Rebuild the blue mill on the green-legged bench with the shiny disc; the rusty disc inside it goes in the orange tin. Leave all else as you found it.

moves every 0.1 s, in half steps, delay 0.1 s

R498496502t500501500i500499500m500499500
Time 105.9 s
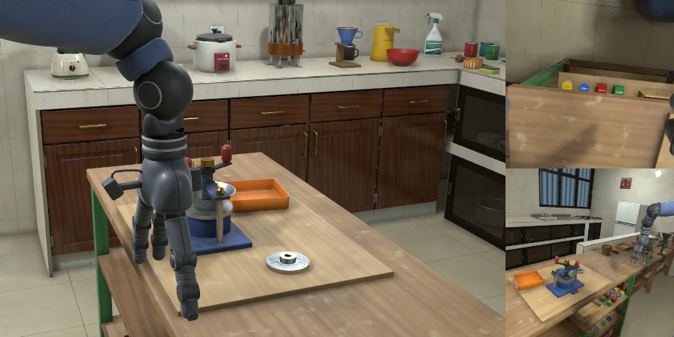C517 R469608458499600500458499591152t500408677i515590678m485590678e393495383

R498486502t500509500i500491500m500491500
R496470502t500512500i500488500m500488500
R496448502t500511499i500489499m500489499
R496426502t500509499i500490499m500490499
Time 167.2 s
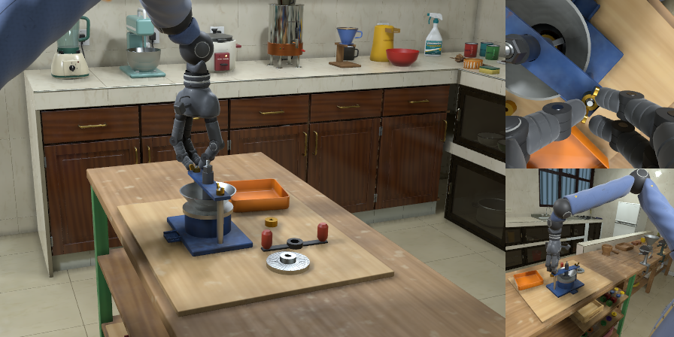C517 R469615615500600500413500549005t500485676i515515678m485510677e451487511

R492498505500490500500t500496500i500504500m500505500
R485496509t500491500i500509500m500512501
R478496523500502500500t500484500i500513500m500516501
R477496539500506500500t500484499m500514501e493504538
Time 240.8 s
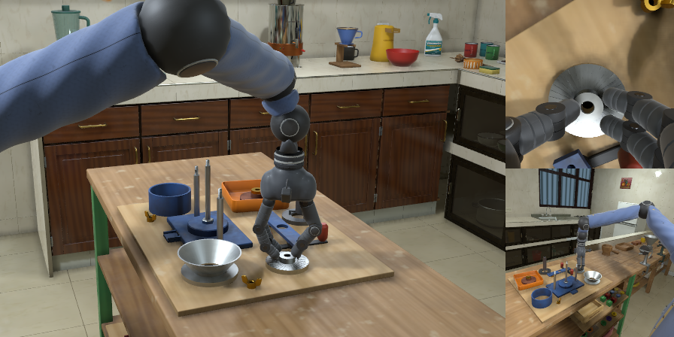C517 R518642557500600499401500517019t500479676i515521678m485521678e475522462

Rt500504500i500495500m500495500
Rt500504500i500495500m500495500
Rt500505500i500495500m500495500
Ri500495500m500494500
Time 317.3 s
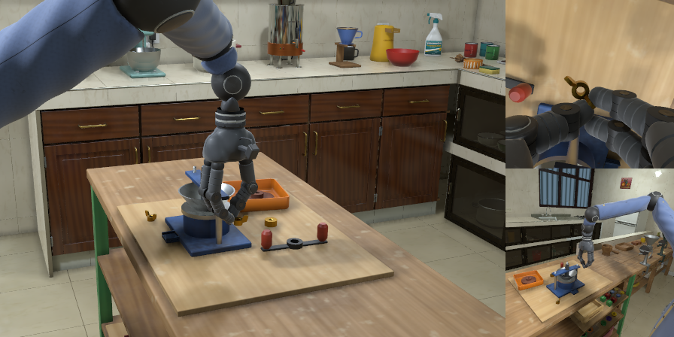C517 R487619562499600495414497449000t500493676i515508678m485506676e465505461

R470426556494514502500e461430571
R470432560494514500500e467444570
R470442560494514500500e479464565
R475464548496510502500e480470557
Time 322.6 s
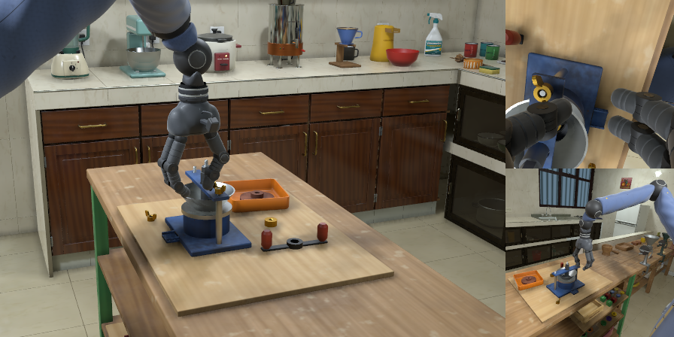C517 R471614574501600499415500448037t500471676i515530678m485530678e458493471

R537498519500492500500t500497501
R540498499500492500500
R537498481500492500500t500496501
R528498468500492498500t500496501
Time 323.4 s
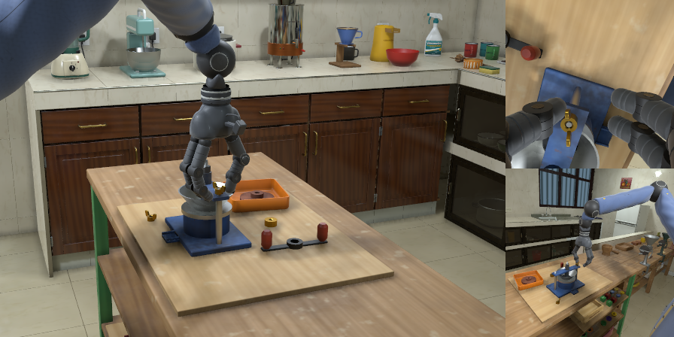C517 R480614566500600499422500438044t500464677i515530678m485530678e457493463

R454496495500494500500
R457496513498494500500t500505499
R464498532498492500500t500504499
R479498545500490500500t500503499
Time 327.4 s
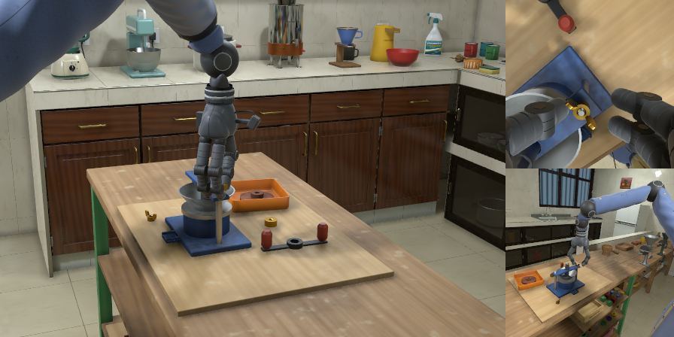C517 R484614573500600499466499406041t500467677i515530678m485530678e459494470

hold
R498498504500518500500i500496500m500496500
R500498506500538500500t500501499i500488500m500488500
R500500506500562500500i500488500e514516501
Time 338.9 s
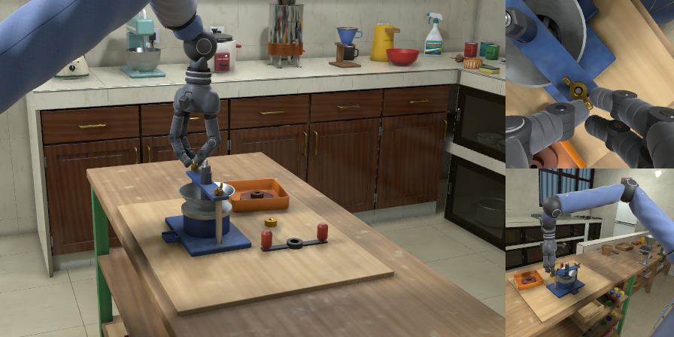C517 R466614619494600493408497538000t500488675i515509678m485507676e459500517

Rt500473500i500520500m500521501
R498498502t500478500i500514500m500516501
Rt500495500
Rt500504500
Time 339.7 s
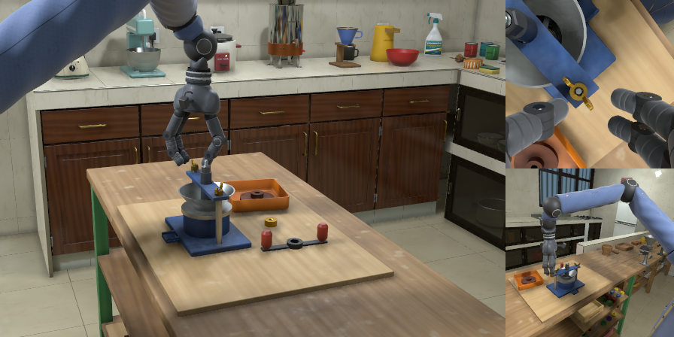C517 R466614619494600493408497538040t500467676i515530678m485530678e459500518

R488496469511494491500
R479494456511494489500
R471496460506494494500
R461498477502492500500
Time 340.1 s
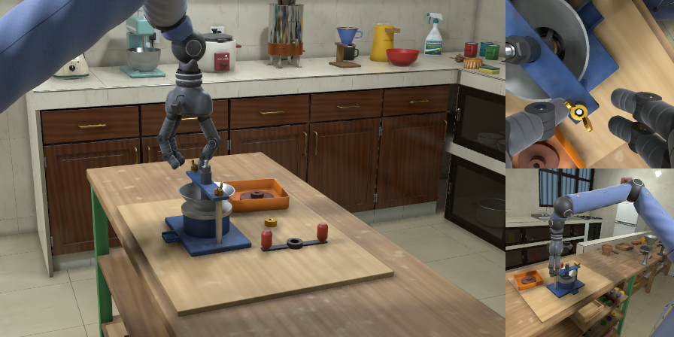C517 R463613612500600499406500535040t500468676i515530678m485531678e460498507

R454500499500492502500
R455498515498492500500
R464498530498492500500t500502500e490494533
R481498541500494500500t500503500e491498537
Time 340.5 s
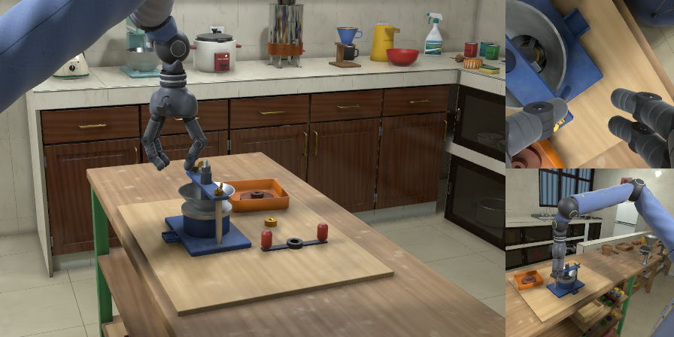C517 R455614612500600499404501529042t500466677i515530678m485531678e460497506

R501498544500494500500
R520498535500492500500
R535498522500492500500
R542500503500492500500
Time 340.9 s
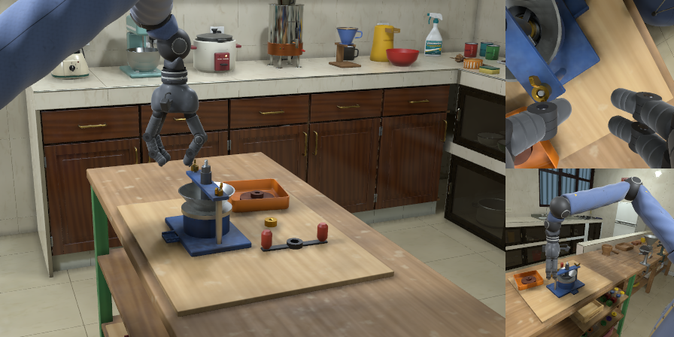C517 R458614621500600499403500523037t500471676i515530678m485531678e458497514

R539500485500492500500
R526498470502492500500t500497500
R513498459502492500500t500496501e505496460
R495498456500494498500t500496501e503492462
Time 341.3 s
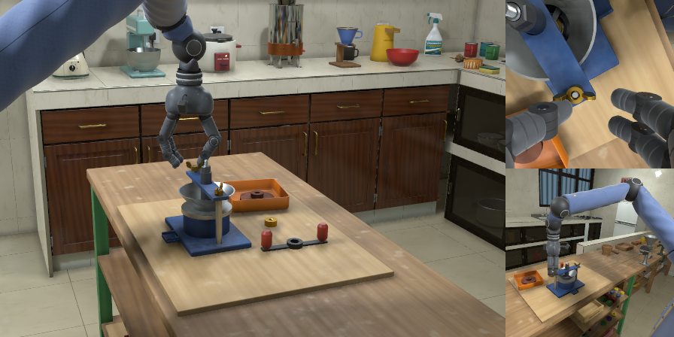C517 R464614615499600499401499517038t500470676i515530678m485531678e459497508

R477496460500494498500t500496501e502496466
R464498471500492500500e502496476
R457498487498492500500
R455496507498494500500t500502499
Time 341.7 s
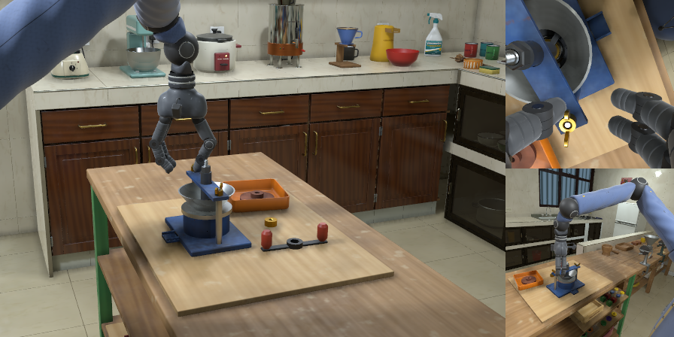C517 R458614609500600499401500511044t500464678i515530678m485531678e459495503

R460498527500494500500t500504499
R475498538500492502500
R493498544500492502500t500505499
R513500541500492500500
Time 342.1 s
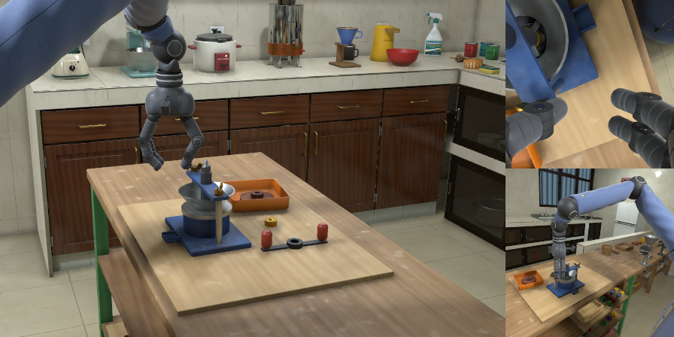C517 R453614614500600499400500507041t500467677i515530678m485531678e458495507

R532500530500492500500
R539498511500492500500
R541498491500492498500e503500490
R532500474500492498500t500497501e504498476
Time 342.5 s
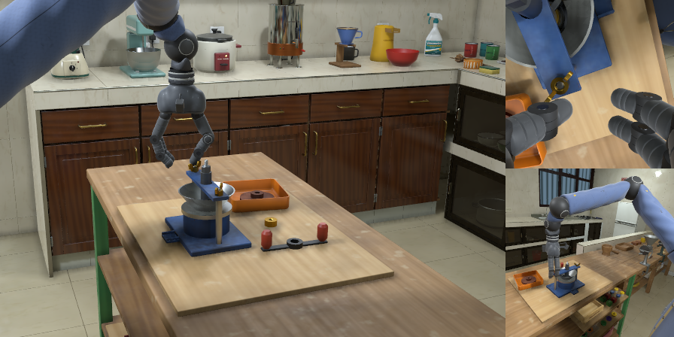C517 R461614618500600499400500500037t500471676i515530678m485531678e457495512

R519498463502492500500t500496501e507498464
R503498456500494500500
R485498455500494498500t500497501
R470498466500492500500
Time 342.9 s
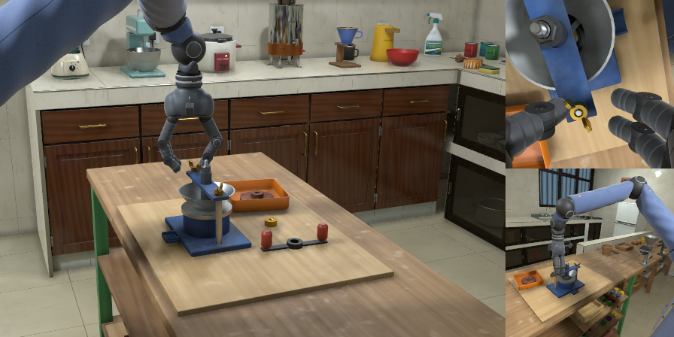C517 R463614610500600499400500494042t500466677i515530678m485531678e458494503

R457496483498492500500
R454498503498494500500
R458498521500494500500t500503499
R472498534500492500500
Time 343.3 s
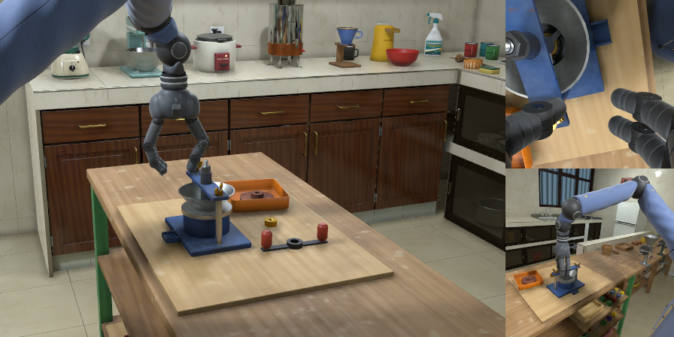C517 R455614609501600499401500489043t500465677i515530678m485531678e457493504

R487498543500492500500t500504499
R507500543500492500500e493502540
R528500534500492500500
R537498519500492500500
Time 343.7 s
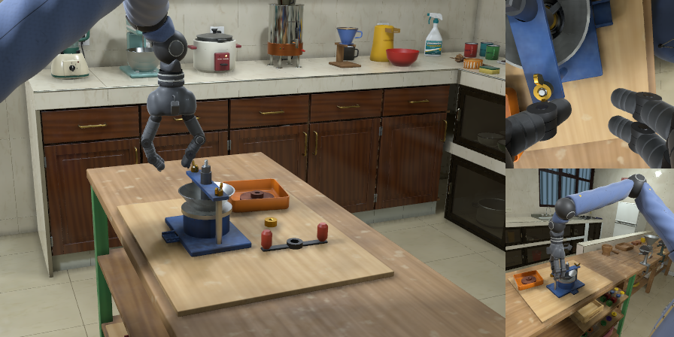C517 R456614617501600499401500483037t500471676i515530678m485531678e455493512

R540498497500492500500t500498500
R536498478500492500500t500497500
R526498466502492500500
R509498459502492500500t500496501
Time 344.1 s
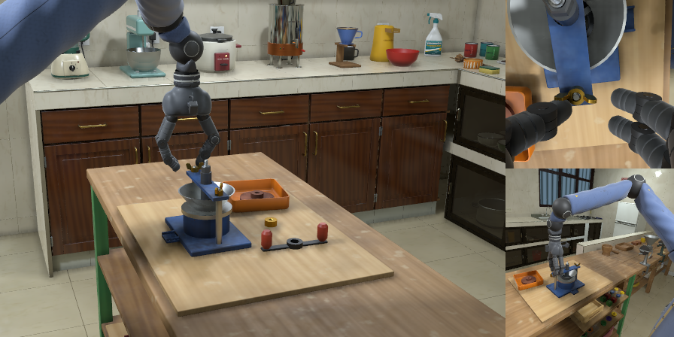C517 R464614614500600499403500477039t500469676i515530678m485531678e457493508

R493498455500494498500e501492462
R475498462498494498500
R460496475498492500500
R454498495500492500500t500502500
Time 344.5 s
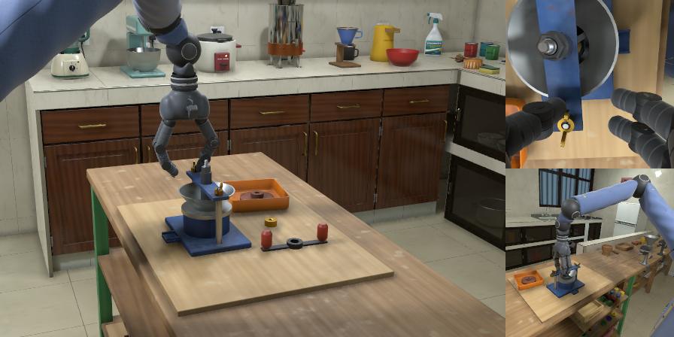C517 R460614606501600499404500471043t500464677i515530678m485531678e457491500

R457498515500494500500
R466498532498492500500t500504499
R481498543500492502500t500504499
R501498544500492502500t500503499e495504538
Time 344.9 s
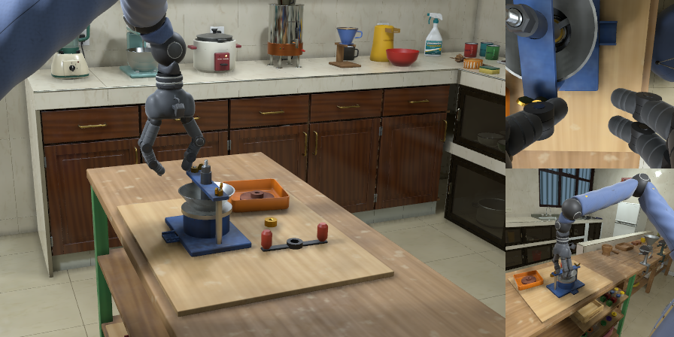C517 R454614609501600499406500467040t500467677i515530678m485531678e456491504

R521498538500492500500t500501500
R533498522500492500500
R542500505500492500500t500498501
R539498487502492498500t500497501
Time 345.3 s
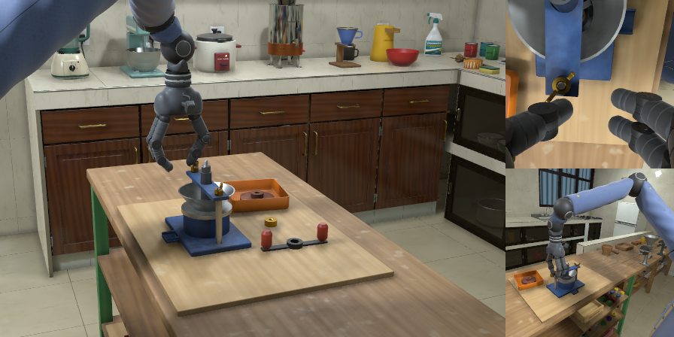C517 R460615616500600499408499460036t500472676i515530678m485531678e455492511

R528498470502494498500t500496501
R518498469500496498500t500496501
Rt500497501
Rt500498500
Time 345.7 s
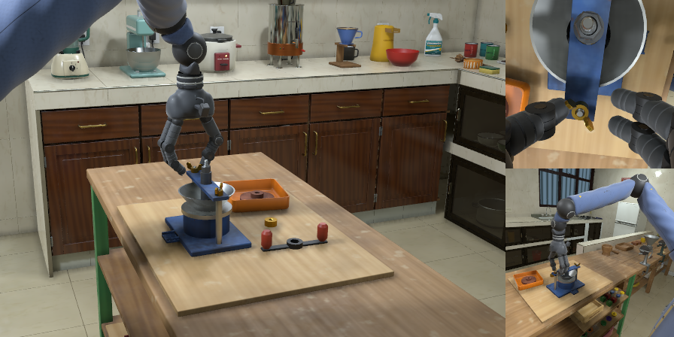C517 R465615611501600499410500457041t500467677i515530678m485531678e456492506

hold
R496498500500500500500
R500498500500508500500t500510500i500492500m500492500
R504498502500524500500t500513500i500488500m500488500e506508504
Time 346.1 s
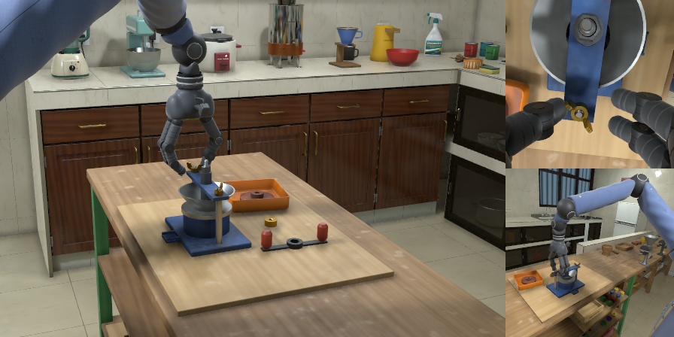C517 R465615611501600499409500459040t500467677i515529678m485529678e456492506

R504500504500550500500t500500499i500488500m500488500
R502500504500576502500t500503499i500500499m500500499
R500500504500592502500t500510496i500497498m500497498e524532500
R496500504500596500500t500522492i500491495m500490495
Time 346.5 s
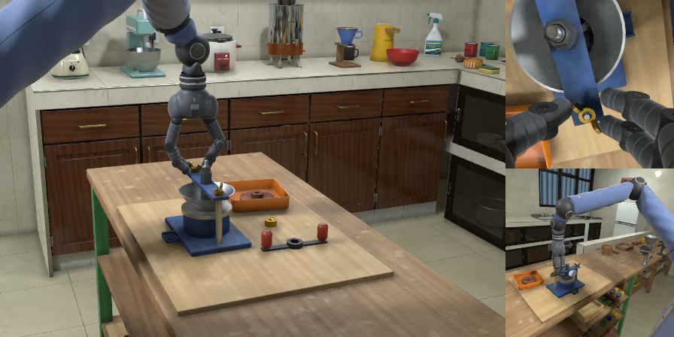C517 R467615612500600499401500512025t500474676i515521677m485523678e460497505

R492498503500596500500t500525489i500484494m500482493
R492498503500598502500t500518492m500484494e522530502
R492498505500598502500t500515495i500489497m500486496e518526503
R492496505498596500500m500485495e520528503
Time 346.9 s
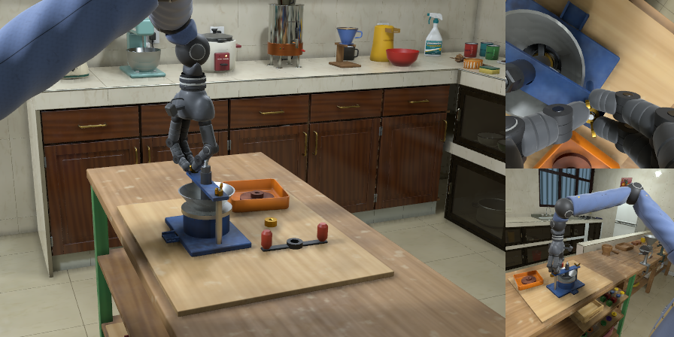C517 R466615612499600500428499570000t500488671i515508672m485514674e463501505

R492496505498592500500t500514495m500484495e516522505
R493500508500576500500t500516493i500494498m500481493e498496506
R495500508500562500500i500494498e494492506
R496500506500548500500i500496499e504508504
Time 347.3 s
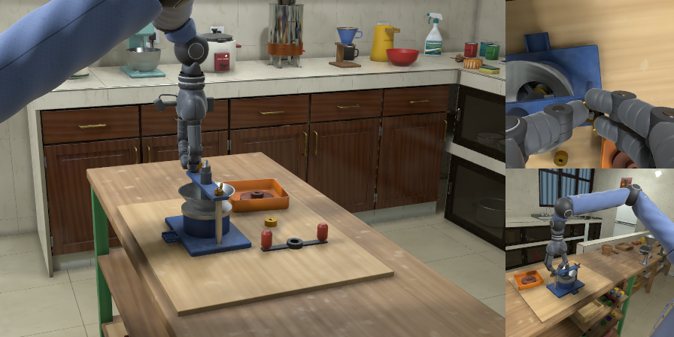C517 R465615613499600500483500599000t500487673i515504672m485516676e465503505

R496500506500536502500t500516493i500498499m500481492
R498502504500522500500t500514494i500499500m500484494
Rt500513495i500501500m500486495
Rt500512496i500502501m500487496
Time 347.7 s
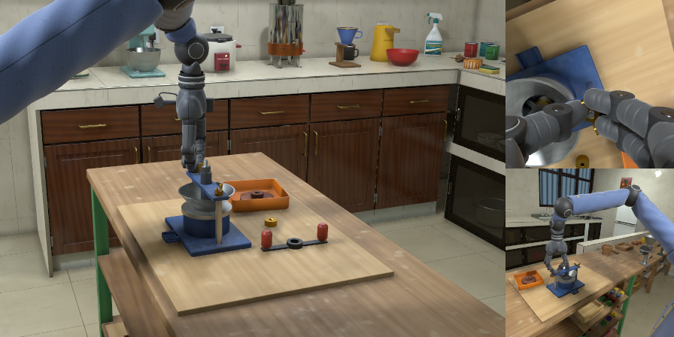C517 R465615613499600500505500600001t500486674i515504672m485517677e466504505

Rt500511496i500502501m500488496
R496502504500494500500t500507497i500501500m500491497
R496502502500464500500t500502499i500499500m500497499
R494498500500444500500t500499500i500500499m500501500e488484503
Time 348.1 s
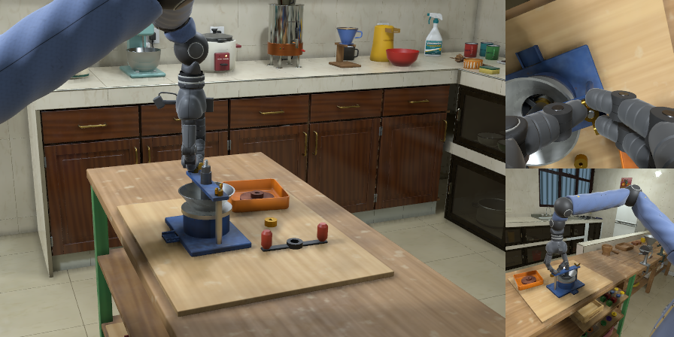C517 R465615613499600500493500600002t500486674i515505673m485516677e465504505

R494478500500462500500t500497500i500501500m500504500
R496454500t500496500i500502499m500505500
R506440494500498498500t500495500i500505500m500506500
R521444487500498500500t500486502i500520504m500513501
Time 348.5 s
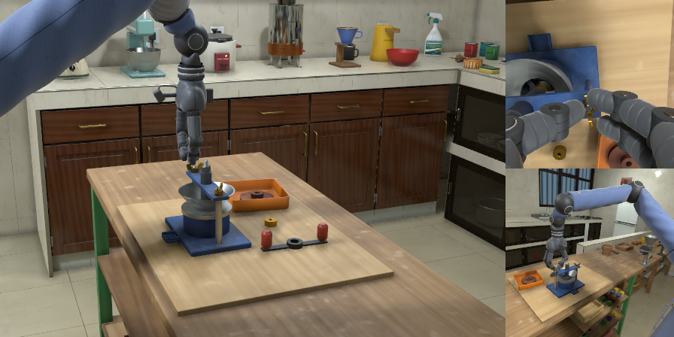C517 R465608613499600500476500597007t500483674i515507673m485519677e462499504

R544466475500496500500t500486502i500522505
R565492464t500488502i500519504m500509501e502498476
R577514457498496500500
R579528455t500497500i500505501
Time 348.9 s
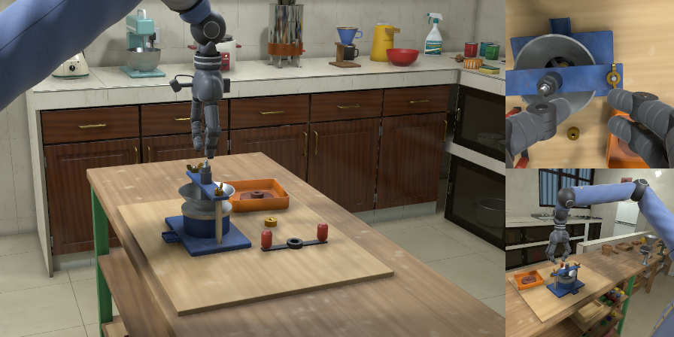C517 R477603607499600500474499596038t500469677i515528677m485531678e461496499

R581538454500496498500
R579544453500496498500e524528476
R577546455500496498500i500501500e521528481
R575548457500496498500e523532484
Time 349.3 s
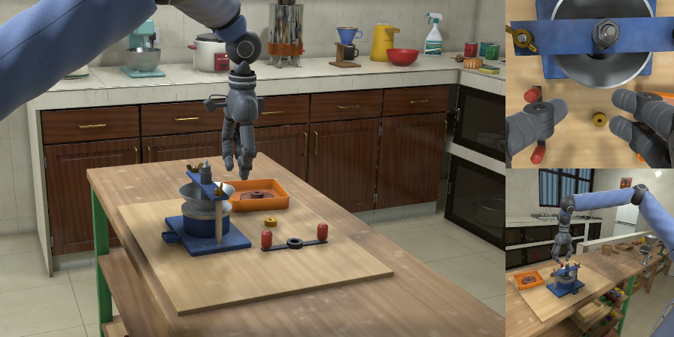C517 R498614595498600500470499595042t500467676i515531678m485531678e466503491

R575552457498496498500
R575552457
R573552459500496498500
R567552461
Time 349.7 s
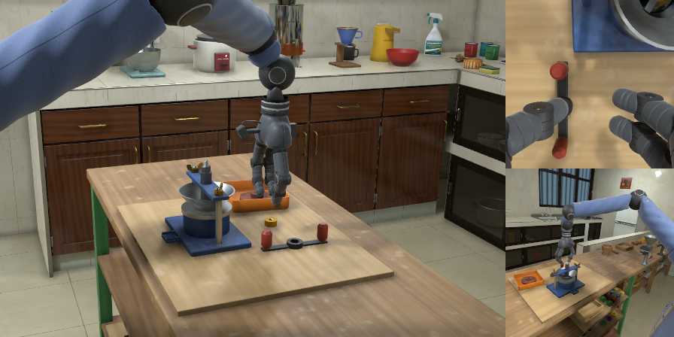C517 R515626586498600500467500595042t500467676i515532678m485532678e471511488

R554542468500498498500e515528493
R538528479
R517510491
hold
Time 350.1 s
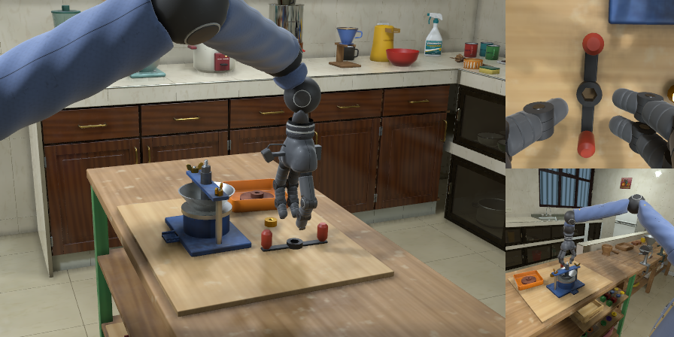C517 R525633581498600500466500594042t500467676i515532678m485532678e474515487

R496496502500498498500
hold
hold
hold
hold
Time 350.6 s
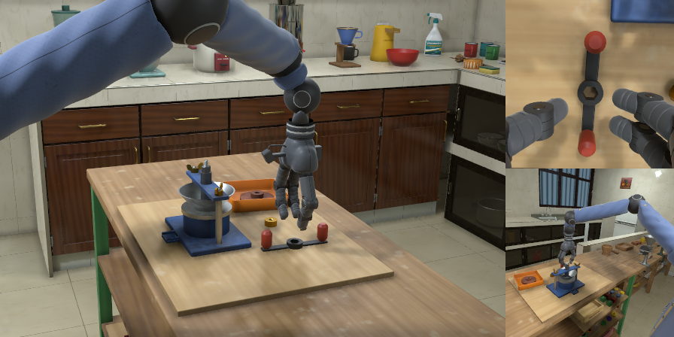C517 R524633581499600500466500594042t500467676i515532678m485532678e474515487

hold
R498496502
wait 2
R498500500m500499500
R496512500500502498500t500505500i500495500m500495500
R496526502
R496536502498502500500m500495500
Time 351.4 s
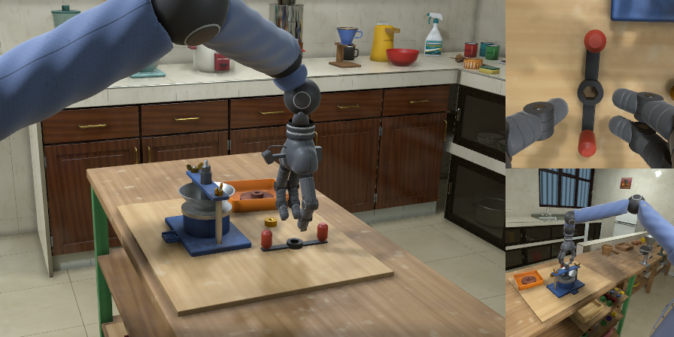C517 R525635581499600500466500594041t500467676i515531678m485530678e474516487

R496542500t500504500i500495500m500495500e520540503
R496536500t500504500i500495500m500495500e523546494
R496524500t500504500m500495500e519540493
R498508500t500504500i500495500m500495500
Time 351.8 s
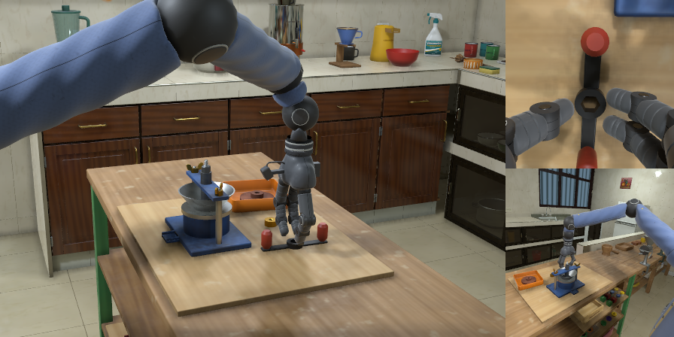C517 R524644581499600499467501594027t500474676i515524678m485523678e478524486

Rt500504500i500495500m500495500
Rt500499500m500500499
Ri500495500m500501500
Rt500498500i500495500
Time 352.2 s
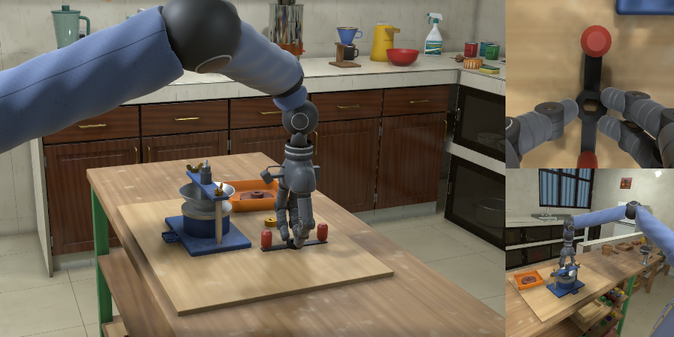C517 R524645581499600499467501594021t500476676i515519678m485520678e478525486

Ri500495500
Ri500495500
Ri500495500
Ri500494500
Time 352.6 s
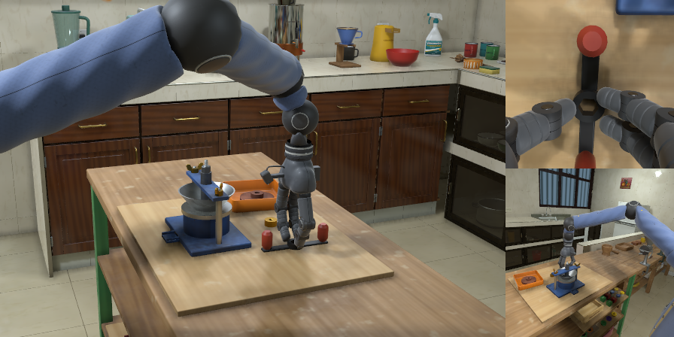C517 R524645581499600499467501594021t500475676i515516678m485521678e478525486

Ri500497499
Rt500507498i500494497m500495498
Rt500514495i500490495m500489496
Rt500519493i500486494m500485495
